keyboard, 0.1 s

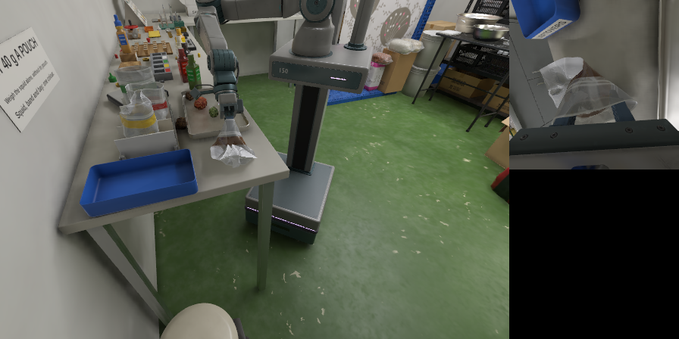R -66 383 566, 12 78 -62, -16 63 76, 49. Base. Camera 1236, 0 66 75, 100 0 0

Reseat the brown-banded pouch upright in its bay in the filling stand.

-
